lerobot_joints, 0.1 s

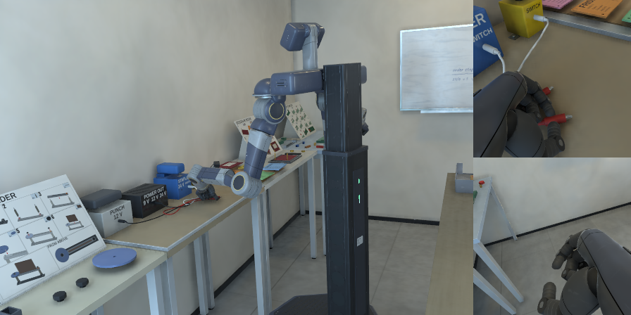R joints 67 30 18 91 12 -68 35, 264 -734 185, 68 -19 -71, -27 -96 0, 10, tips 17 29 106, 18 65 108, 6 43 74, -10 40 66, -21 39 59. L joints 69 27 -74 79 69 -63 -21, 471 164 -1, -19 -51 -84, -93 37 -1, 1, tips 18 -34 106, 19 -55 108, 6 -43 71, -10 -39 63, -21 -39 57. Torso joints 591. Base. Camera -1038 1552 610, 69 -70 -20, -72 -69 -7
{"right_j1.pos": 67.3, "right_j2.pos": 29.5, "right_j3.pos": 17.9, "right_j4.pos": 90.8, "right_j5.pos": 12.5, "right_j6.pos": -67.6, "right_j7.pos": 34.6, "right_grip.pos": 10, "right_thumb_x.pos": 17.4, "right_thumb_y.pos": 29.4, "right_thumb_z.pos": 106.1, "right_index_x.pos": 17.7, "right_index_y.pos": 65.0, "right_index_z.pos": 107.6, "right_middle_x.pos": 6.2, "right_middle_y.pos": 43.5, "right_middle_z.pos": 74.1, "right_ring_x.pos": -9.7, "right_ring_y.pos": 40.2, "right_ring_z.pos": 66.3, "right_little_x.pos": -21.0, "right_little_y.pos": 39.1, "right_little_z.pos": 59.5, "left_j1.pos": 69.4, "left_j2.pos": 26.5, "left_j3.pos": -73.8, "left_j4.pos": 79.0, "left_j5.pos": 69.1, "left_j6.pos": -63.0, "left_j7.pos": -21.2, "left_grip.pos": 1, "left_thumb_x.pos": 17.8, "left_thumb_y.pos": -33.6, "left_thumb_z.pos": 106.4, "left_index_x.pos": 19.0, "left_index_y.pos": -55.4, "left_index_z.pos": 107.9, "left_middle_x.pos": 6.3, "left_middle_y.pos": -43.3, "left_middle_z.pos": 71.3, "left_ring_x.pos": -10.2, "left_ring_y.pos": -39.5, "left_ring_z.pos": 62.9, "left_little_x.pos": -21.0, "left_little_y.pos": -39.2, "left_little_z.pos": 56.8, "t1.pos": 590.8, "forward.pos": 0.0, "left.pos": 0.0, "turn_left.pos": 0.0}

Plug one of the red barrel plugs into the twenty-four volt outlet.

{"right_j1.pos": 67.4, "right_j2.pos": 29.5, "right_j3.pos": 17.9, "right_j4.pos": 90.8, "right_j5.pos": 12.6, "right_j6.pos": -67.7, "right_j7.pos": 34.5, "right_grip.pos": 10, "right_thumb_x.pos": 17.5, "right_thumb_y.pos": 29.3, "right_thumb_z.pos": 106.1, "right_index_x.pos": 17.9, "right_index_y.pos": 65.3, "right_index_z.pos": 107.6, "right_middle_x.pos": 6.4, "right_middle_y.pos": 43.8, "right_middle_z.pos": 73.7, "right_ring_x.pos": -9.8, "right_ring_y.pos": 40.1, "right_ring_z.pos": 65.9, "right_little_x.pos": -20.8, "right_little_y.pos": 39.0, "right_little_z.pos": 59.5, "left_j1.pos": 72.6, "left_j2.pos": 24.8, "left_j3.pos": -74.3, "left_j4.pos": 83.8, "left_j5.pos": 65.3, "left_j6.pos": -63.8, "left_j7.pos": -15.5, "left_grip.pos": 0, "left_thumb_x.pos": 18.4, "left_thumb_y.pos": -39.2, "left_thumb_z.pos": 103.8, "left_index_x.pos": 19.9, "left_index_y.pos": -49.9, "left_index_z.pos": 105.1, "left_middle_x.pos": 6.3, "left_middle_y.pos": -43.3, "left_middle_z.pos": 68.3, "left_ring_x.pos": -10.3, "left_ring_y.pos": -39.7, "left_ring_z.pos": 60.7, "left_little_x.pos": -20.4, "left_little_y.pos": -40.2, "left_little_z.pos": 55.2, "t1.pos": 590.8, "forward.pos": -0.1, "left.pos": 0.1, "turn_left.pos": 0.0}
